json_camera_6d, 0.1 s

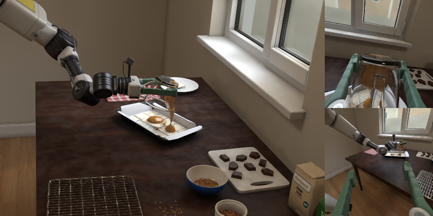R -589 -42 1256, 55 -14 83, 83 16 -53, 124. L 28 -80 1690, 97 1 22, 20 41 -89, 105. Camera 794, 6 -91 -40
{"right": {"position": [-0.589, -0.042, 1.256], "rotation": [0.065, -0.977, -0.203, 0.834, 0.165, -0.527], "gripper": 0.124}, "left": {"position": [0.028, -0.080, 1.690], "rotation": [0.096, -0.914, -0.395, 0.202, 0.406, -0.891], "gripper": 0.105}}

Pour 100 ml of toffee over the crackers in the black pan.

{"right": {"position": [-0.589, -0.042, 1.256], "rotation": [0.065, -0.977, -0.203, 0.833, 0.165, -0.528], "gripper": 0.124}, "left": {"position": [0.027, -0.080, 1.691], "rotation": [0.098, -0.914, -0.394, 0.202, 0.406, -0.891], "gripper": 0.096}}
